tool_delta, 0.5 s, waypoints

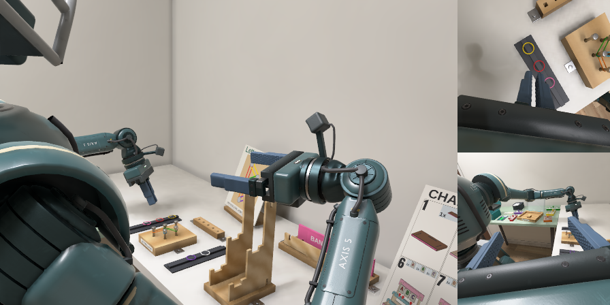R 24 190 631, -82 7 56, 56 -9 83, 110. L -224 459 1151, 40 91 -6, -11 -1 -99, 8. Base. Camera 530, 1 25 97, 100 -3 0

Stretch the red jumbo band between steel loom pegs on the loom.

R500500500 L510502556496502511501
